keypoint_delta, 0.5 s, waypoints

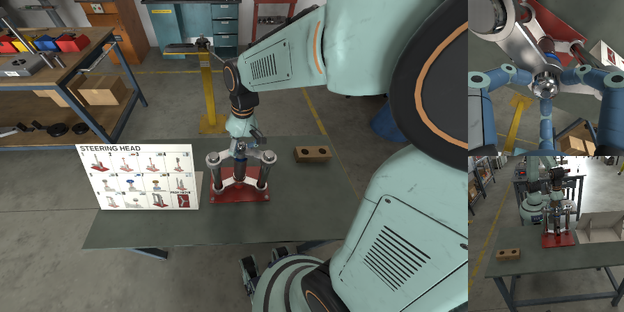R 23 447 362, 0 100 -1, -100 0 -6, 41, tips 0 -28 132, 25 14 133, -24 14 132. Base. Camera 734, 0 81 59, 100 0 0

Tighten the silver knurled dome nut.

R500500500468500536532500464t500502500i492495500m506496500 B500500500
